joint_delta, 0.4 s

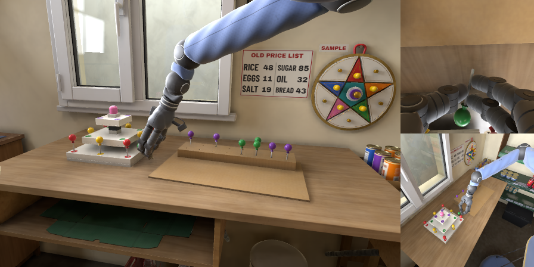R joints 94 52 -112 115 -48 2 -18, 694 -170 899, 8 42 -90, -98 19 1, 0, tips 0 -10 177, 15 14 178, -15 10 178. Torso joints 740. Base. Camera -104 -498 1196, 95 17 -26, 19 -98 2

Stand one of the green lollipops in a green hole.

R550422469566356445648500t500507497i500495498m500494497 B500500500
